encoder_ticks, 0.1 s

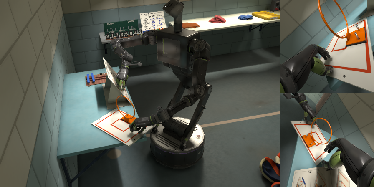R joints 73 53 -83 123 42 -60 45, 476 -140 891, 17 -5 -98, 85 51 12, 36, tips 15 20 125, 24 69 126, 6 73 125, -10 40 67, -21 39 59. L joints 39 21 -31 54 88 -45 -67, 631 136 739, 26 -32 -91, -57 71 -41, 30, tips 15 -25 124, 24 -69 125, 6 -70 125, -10 -40 66, -22 -39 59. Torso joints 380. Base. Camera 1428 1037 1724, -59 -62 -51, -70 71 -6
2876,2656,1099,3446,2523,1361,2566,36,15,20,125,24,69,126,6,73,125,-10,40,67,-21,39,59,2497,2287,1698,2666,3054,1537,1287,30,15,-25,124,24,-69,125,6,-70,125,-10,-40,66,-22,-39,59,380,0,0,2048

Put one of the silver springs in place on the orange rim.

2913,2760,1117,3496,2594,1388,2468,24,15,27,124,24,65,126,6,68,125,-10,40,66,-21,39,59,2493,2283,1700,2653,3058,1537,1270,43,14,-11,126,24,-69,125,6,-70,125,-10,-40,66,-21,-39,60,380,0,0,2048
